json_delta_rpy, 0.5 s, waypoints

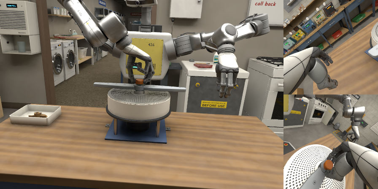R 553 5 1037, 0 1 -100, -23 97 1, 30, tips 15 26 134, 26 73 136, 7 71 136, -11 46 60. L 581 325 1016, 0 0 -100, -100 0 0, 58, tips 13 -14 134, 25 -88 136, 7 -88 136, -11 -43 71. Base. Camera 1382 57 1245, -95 -5 -31, -6 100 4

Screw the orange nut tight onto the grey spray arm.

{"right": {"position": {"x": 0.8, "y": 1.1, "z": -0.2}, "rotation": {"roll": 0.0, "pitch": -0.2, "yaw": 54.0}, "grip": 0.45, "thumb": {"thumb_x": -1.0, "thumb_y": -7.0, "thumb_z": 0.0}, "index": {"index_x": -0.8, "index_y": 8.7, "index_z": -1.0}, "middle": {"middle_x": 0.0, "middle_y": 12.0, "middle_z": -0.8}, "ring": {"ring_x": 0.1, "ring_y": -3.1, "ring_z": 10.2}}, "left": {"position": {"x": 0.5, "y": 0.2, "z": -0.4}, "rotation": {"roll": 0.1, "pitch": 0.0, "yaw": 0.0}, "grip": 0.55, "thumb": {"thumb_x": -0.1, "thumb_y": -0.3, "thumb_z": 0.0}, "index": {"index_x": 0.0, "index_y": 0.2, "index_z": 0.0}, "middle": {"middle_x": 0.0, "middle_y": -0.1, "middle_z": 0.0}, "ring": {"ring_x": 0.0, "ring_y": -0.3, "ring_z": -0.7}}, "base": {"forward": -0.1, "left": 0.1, "turn_left": 0.0}}
